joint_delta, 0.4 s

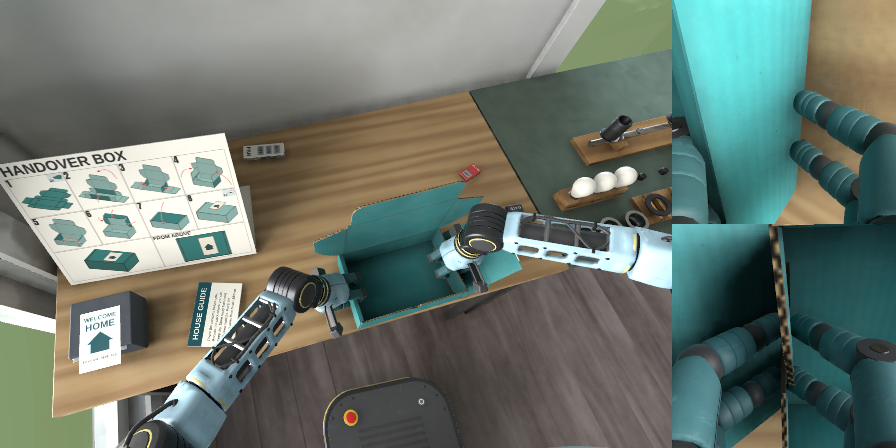R joints 51 34 -86 89 56 -71 -35, 430 -137 813, 2 0 -100, -7 100 -1, 0, tips 19 -5 130, 19 10 131, -19 7 125, -19 -7 125. L joints 24 41 -59 91 67 -50 -51, 412 99 803, 8 -51 -85, -9 85 -52, 16, tips 19 13 129, 19 -19 131, -19 -20 132, -19 12 128. Torso joints 806. Base. Camera 221 182 1607, 41 -10 -91, -19 -98 2

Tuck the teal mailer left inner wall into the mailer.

R499495499489504501494500t500504498i500495498m500487493r500513493 L498492497481505503488485t500499500i500507500m500509499r500500500 T499 B500500500
